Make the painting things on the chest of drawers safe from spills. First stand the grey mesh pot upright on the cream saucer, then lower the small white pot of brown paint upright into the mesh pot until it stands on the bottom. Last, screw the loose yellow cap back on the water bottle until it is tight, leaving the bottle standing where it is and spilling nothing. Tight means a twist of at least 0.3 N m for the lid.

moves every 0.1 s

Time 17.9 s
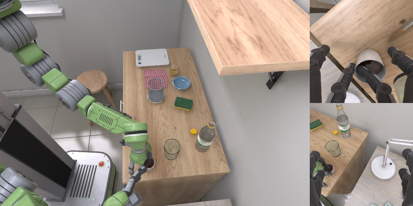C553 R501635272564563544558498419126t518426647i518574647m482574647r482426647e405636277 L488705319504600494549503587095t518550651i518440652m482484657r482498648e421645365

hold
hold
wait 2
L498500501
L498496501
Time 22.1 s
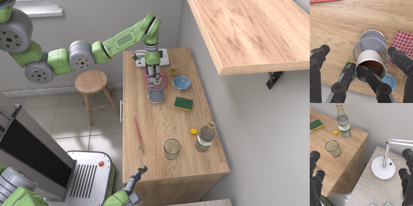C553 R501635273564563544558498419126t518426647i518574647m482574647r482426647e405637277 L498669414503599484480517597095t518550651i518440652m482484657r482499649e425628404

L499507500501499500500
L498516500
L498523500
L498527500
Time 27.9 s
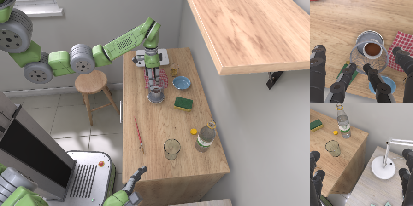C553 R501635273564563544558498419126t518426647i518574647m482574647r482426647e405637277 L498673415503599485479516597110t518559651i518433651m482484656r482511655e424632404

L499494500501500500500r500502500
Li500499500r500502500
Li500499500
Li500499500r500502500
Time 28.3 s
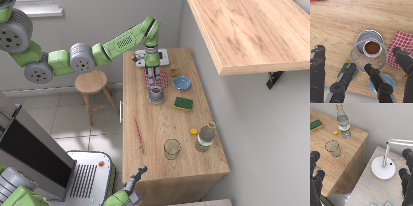C553 R501635273564563544558498419126t518426647i518574647m482574647r482426647e405637277 L498671415503599486479515597111t518559651i518432651m482484656r482514655e424631404

Lm500499500r500503500
Lt500503499i500498499m500488501r500514501
Lt500509498i500496498m500468499r500534500
Lt500514496i500493496m500454494r500549494
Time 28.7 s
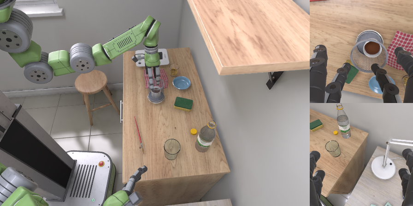C553 R501635273564563544558498419126t518426647i518574647m482574647r482426647e405637277 L498671415503599486479515597112t518562650i518434652m482473657r482526656e424631404

Lt500513496i500492495m500455490r500547490
Lm500467490
Lt500504499r500517494
hold
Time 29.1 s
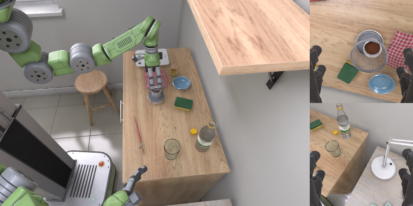C553 R501635273564563544558498419126t518426647i518574647m482574647r482426647e405637277 L498671415503599486479515597126t518575646i518427647m482428647r482573647e424631404

hold
Lt500499501
R500500502t500504500i500496500m500496500r500504500 L500499501500501499500t500492500i500504500m500504500r500496500
R504503507501499499500t500509500i500491500m500491500r500509500 L503500506503503498500t500487500i500509500m500509500r500490500
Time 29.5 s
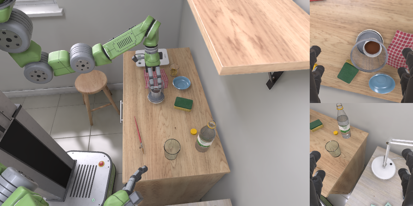C553 R501635273564563544558498419126t518427647i518573647m482573647r482427647e405637277 L498671415504599486480515597126t518573647i518427647m482427647r482573647e424631404

R510507514503497497500t500512500i500488500m500488500r500512500 L509499513507506495500i500512500m500512500r500488500
R518513524505496496500t500510500i500489500m500489500r500511500 L518498522512510490500t500491500i500511500m500511500r500489500
R526519534507495494500t500507500i500489500m500489500r500511500 L527496529516513486500t500494500i500511500m500511500r500489500
R532523543509493492500t500506500i500490500m500490500r500510500 L536492534520515482500t500494500i500511500m500511500r500489500
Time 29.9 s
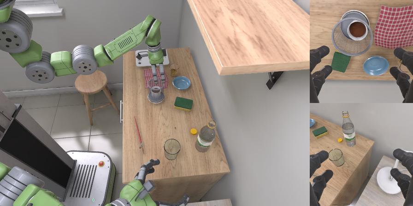C553 R509640282564557551562500422103t518440647i518559647m482559647r482441647e407640279 L506671424515599499494502600103t518560647i518441647m482441647r482559647e426634405

R535525547510493491500t500505500i500496500m500496500r500504500 L541486535522516479500t500495500i500511500m500511500r500489500
R536526549510493491500t500506500i500496500m500496500r500504500 L544480531523516478500t500494500i500511500m500511500r500489500
R536527549510493490500t500501500i500491500m500491500r500509500 L542477527524514478500t500493500i500511500m500511500r500489500
R537526549511494489500t500496500i500501500m500501500r500499500 L538476524525512480500t500492500i500511500m500511500r500489500
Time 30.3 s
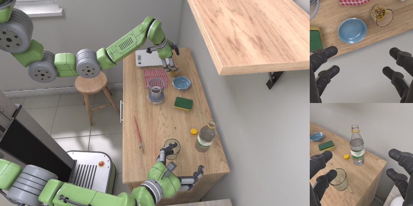C553 R524650302564541565571502429089t518446647i518552647m482552647r482448647e413646282 L525664437544587522512470595083t518552647i518454647m482454647r482546647e428639405

R537526548511494489500t500501500i500500499m500500499r500500499 L530477522527510484500t500492500i500511500m500511500r500489500
R536526547510495490500i500503500m500503500r500497500 L521480520531508489500t500491500i500512500m500512500r500488500
R533525544509496490500t500505500 L514484517534506493500t500491500i500511500m500511500r500489500e493510489
R528521538508497491500 L509484512536505496500t500492500i500506500m500505500r500495500
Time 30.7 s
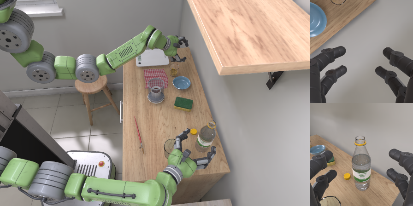C553 R541662324562521576577501436089t518447647i518552647m482552647r482448647e424648286 L536655447562561550515428568056t518540647i518468647m482469647r482532647e427643402

R522516530507498493500 L506483506537505498500t500489500i500504500m500504500r500496500
R514509519505499495500 L505479499538506499500t500495499i500509498m500509498r500491498
R507505510 L506477491538508499500t500499500i500501500m500501500r500498500
R502501504 L506475481538509500500t500497500
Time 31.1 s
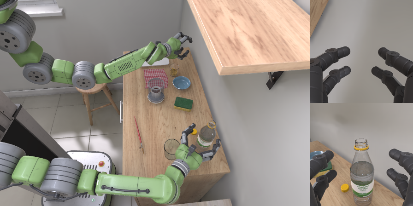C553 R547666331562513578578500438088t518448647i518552647m482552647r482448647e431647289 L539645446568528567519404521045t518534646i518474646m482473646r482526646e423649397

R499499501500500499500 L506474474538510500500t500490498i500510497m500510497r500490497
L506475468539510501500t500499500i500498500m500499500r500502500
L505476466539510502500t500498500m500498500
L503475466540508504500
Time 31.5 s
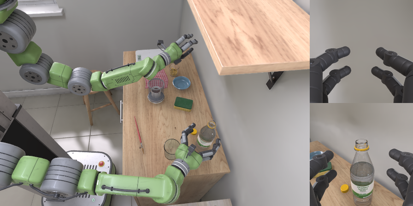C553 R547666331562512578578500438088t518448647i518552647m482552647r482448647e432647289 L542635435576497564520406473040t518530646i518474646m482475646r482526646e418654393

L500475469542505505500
R499499500 L498475472543503506500i500499500
L497477474544501507500
L497481473544499508500
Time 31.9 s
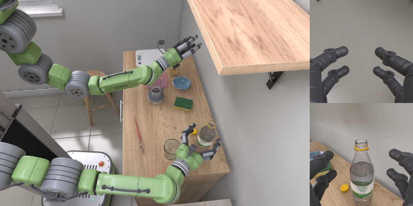C553 R547666331562512578578500438088t518448647i518552647m482552647r482448647e432647289 L542624421581467548526447419042t518529646i518471647m482471646r482529647e415658392

L498488471544499509500
L500495468544499510500
L502504467543499512500
L505514466542500513500
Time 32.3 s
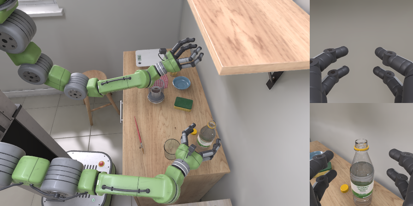C553 R547666331562512578578500438088t518448647i518552647m482552647r482448647e432647289 L543623407587457525531508405042t518529646i518471647m482471646r482529647e412661392

L506524468540500515500
L508534473536501517500
L509541479531502520500
L509545487524502522500
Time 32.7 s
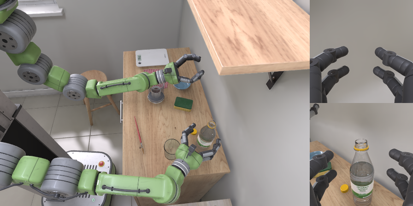C553 R547666331562513578578500438088t518448647i518552647m482552647r482448647e432647289 L547639397596473505521558422042t518529646i518471647m482471646r482529647e410663392

L508546491518501522500
L504543495512501522500
L502540498509501521500
L500537501507500520500
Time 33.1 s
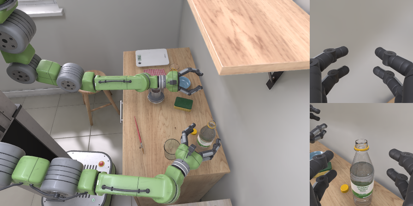C553 R547666331562512578578500438088t518448647i518552647m482552647r482448647e432647289 L550656395600499502502573432042t518529646i518471647m482471646r482529647e410647392

L500534501504500518500
L500528499501501515500
L500525498498502513500
L500524499498502513500
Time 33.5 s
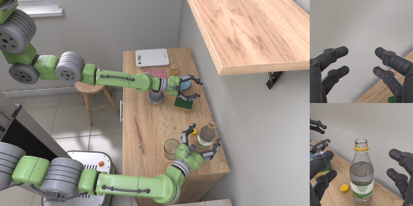C553 R547666331562513578578500438088t518448647i518552647m482552647r482448647e432647289 L550670394597523500483573434042t518529646i518471647m482471646r482529647e415633392

Re502498500 L500525499497501514500e509505501
L502531494492502519500
L504536485485504523500
L504532476480508524500
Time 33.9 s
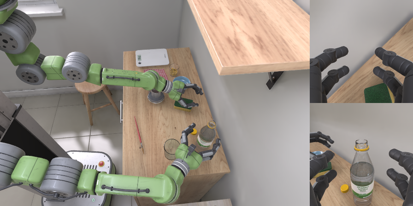C553 R547666331562512578578500438088t518448647i518552647m482552647r482448647e432647289 L551685390587548491462556426042t518529646i518471647m482471646r482529647e420634393

L502525469479511523500
L498512464479514521500
L495502462479516519500
L492493464481517516500
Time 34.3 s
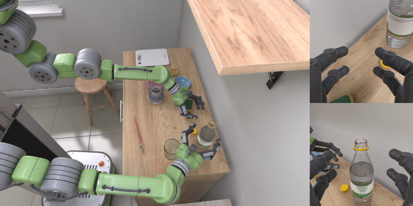C553 R547666331562513578578500438088t518448647i518552647m482552647r482448647e432647289 L550690374566563459436519426042t518529646i518471647m482471646r482529647e432631395

L491489469483516512500
L492488477488512508500
L494491485492508505500
L496494492496505502500
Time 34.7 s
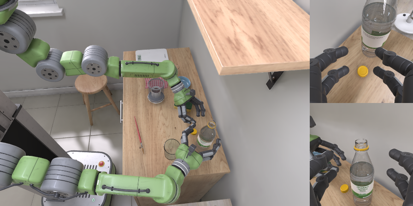C553 R547666331562513578578500438088t518448647i518552647m482552647r482448647e432647289 L547686365551562441424500435042t518529646i518471647m482471646r482529647e440628397

L497497497498502501500
hold
hold
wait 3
R498499499
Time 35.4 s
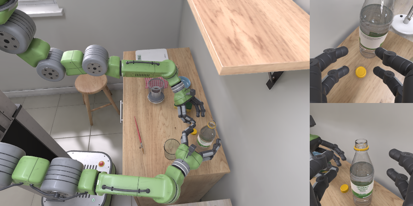C553 R547666331562512578578500438088t518448647i518552647m482552647r482448647e432647289 L547686365551561440424500436042t518529646i518471647m482471646r482529647e440628397

hold
hold
hold
R499501500 L498502500
R499508500e503507500 L499508500e502511500
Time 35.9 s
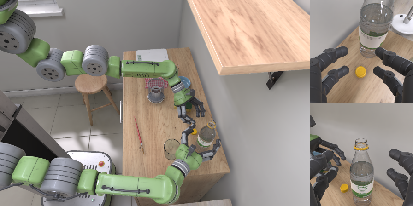C553 R547666331562512578578500438088t518448647i518552647m482552647r482448647e432647289 L547687365551561440424500436042t518529646i518471647m482471646r482529647e440628397

R499516500e503516500 L499517500e502520500
R498524500e503522500 L499524500e503524500
R499525500e503521500 L499525500e503523500
R499525500e503522500 L499524500e503523500
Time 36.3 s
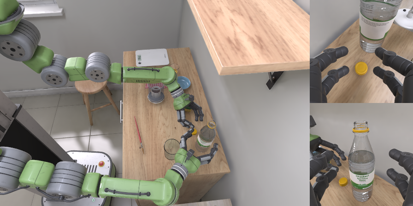C553 R547677331562513578578500438088t518448647i518552647m482552647r482448647e432655289 L547697365551562440424500436042t518529646i518471647m482471646r482529647e441637397

R499519500e503522500 L498519500e502522500
R498510500e502516500 L498510500e501516500
Re502507500
hold
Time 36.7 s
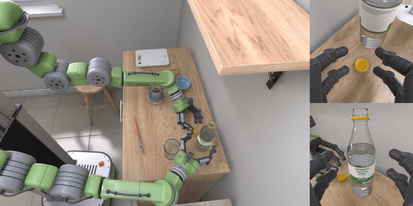C553 R547681331562512578578500438088t518448647i518552647m482552647r482448647e432662289 L547701365551561440424500436042t518529646i518471647m482471646r482529647e440644397

hold
hold
hold
R501501502 L500503498
R503502506e505497501 L502507496e506506498
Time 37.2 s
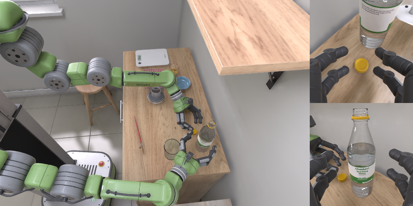C553 R547681332562512578578500438088t518448647i518552647m482552647r482448647e432662289 L547702365551561440424500436042t518529646i518471647m482471646r482529647e440644397

R507504511e513492504 L503511493
R511505515 L504514492
R513505517 L505512493
R512507516 L504510494
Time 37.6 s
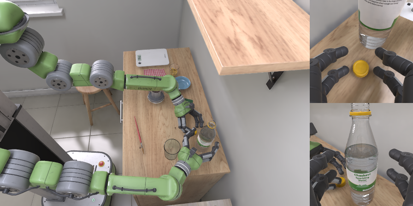C553 R552683337562512578578500438088t518448647i518552647m482552647r482448647e437659291 L549707362550562439423500436042t518529646i518471647m482471646r482529647e443646396

R509505513500500500500 L502506496
R506504510 L500503497
R503502507 L499500498
R501500504
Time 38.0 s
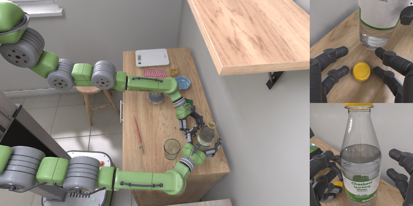C553 R556685342562512578578500438088t518448647i518552647m482552647r482448647e443655293 L551709361551561440424500436042t518529646i518471647m482471646r482529647e445646395

hold
R499499500
hold
hold
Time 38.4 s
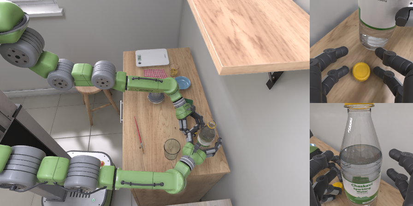C553 R556686342562512578578500438088t518448647i518552647m482552647r482448647e443654293 L551709361551561440424500436042t518529646i518471647m482471646r482529647e445646395

R498499500
Lm500500501
Rt500505500i500495500m500495500r500505500 Lt500496500i500505500m500505500r500495500
Rt500510500i500490500m500490500r500510500
Rt500510500i500489500m500489500r500511500 Lt500496500i500505500m500505500r500495500
Rt500508500i500489500m500489500r500511500 Lt500496500i500505500m500505500r500495500
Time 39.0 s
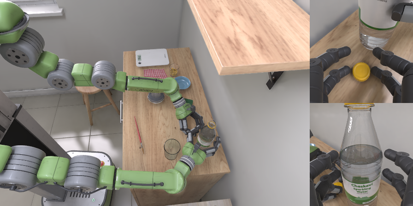C553 R556686342562512578578500438069t518458647i518543647m482543647r482457647e443655293 L551709361551561440424500436033t518525646i518476647m482474647r482524647e445646395

Ri500496500m500496500r500504500 Lt500496500i500505500m500505500r500495500
Rt500504500i500496500m500496500r500504500 Lt500496500m500505500
Rt500494499i500496499m500496499r500504499 Lt500499500i500502499m500503499r500498499
Rt500498500i500491499m500490499r500510499 Lt500497499i500505498m500508498r500493498
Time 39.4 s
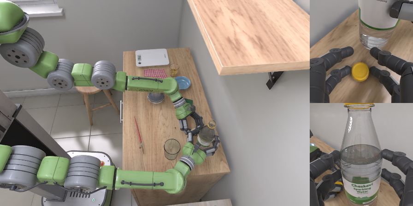C553 R556686342562512578578500438064t518458647i518539647m482539647r482460647e443655293 L551709361551561440424500436025t518521646i518480646m482476647r482522647e445646395

Rt500502499i500486497m500485497r500515497 Lt500494498i500510496m500513496r500488496
Ri500487498m500486498r500515498 Lt500493497i500512496m500515495r500486495
Li500509497
Li500504499
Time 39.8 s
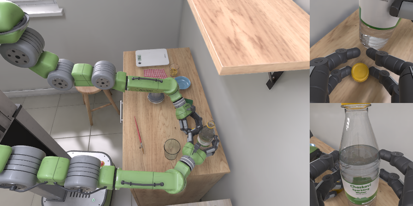C553 R556686342562512578578500438058t518460646i518534646m482536646r482461647e443654293 L551709361551561440424500436008t518514644i518491642m482477646r482520646e445646395

Ri500492499m500490499r500514498 Lt500499500
Rt500501500i500493499m500492499r500512498
Rt500499500i500495499m500494499r500511498
Rt500498500i500497500m500495499r500509499
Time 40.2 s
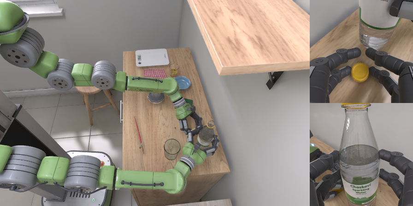C553 R556686342562512578578500438058t518460646i518534646m482535646r482461646e443655293 L551709361551561440424500436006t518513644i518492642m482477646r482520646e445646395

Ri500498500m500496499r500508499 L498499500
Ri500496499m500494499r500509499 L497497501
Rt500503500i500503500m500502500r500501500 L495492504e495505501
Ri500504500 L492484506e490509502
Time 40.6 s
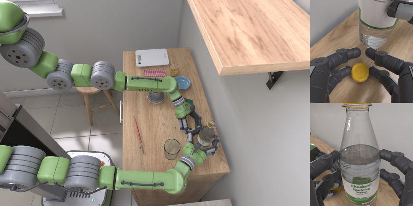C553 R556686342562512578578500438061t518460646i518537646m482537646r482461646e443655293 L550707362551562440424500435006t518513644i518492642m482477646r482520646e443647395

Ri500504501m500502501 L492486505e492507502
Rr500502501
hold
Ri500499500m500498500r500502500
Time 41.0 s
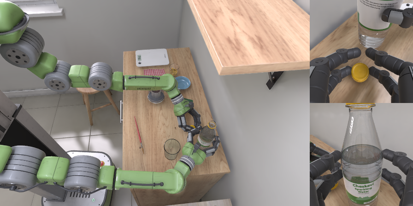C553 R556686342562512578578500438063t518462646i518540647m482540647r482462647e443655293 L548705363551562440424500436006t518513644i518492642m482477646r482520646e441649396

Rt500502501i500496500m500500499r500501500 L499498500
Rt500503500m500496499r500505499 L497493501
Rt500507499i500490498m500490498r500511498 L496485503501499501500e496501500
Rt500510498i500485497m500484498r500516497 L497473505501496502500e495499499
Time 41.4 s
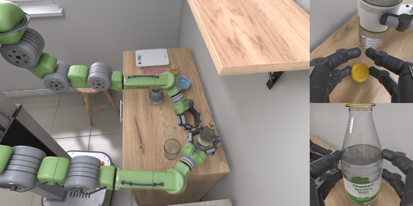C553 R556686342562512578578500438059t518464646i518538647m482539646r482463646e443655293 L548701364551562441424499435006t518513644i518492642m482477646r482520646e439649396

Ri500485497m500484498 L499460506501494503500e495494498
Ri500486498 L501448505502491504500e498489497
Rm500486498 L503441505503489505500
Rt500507499i500489498m500488498r500512498 L505437504503487505500
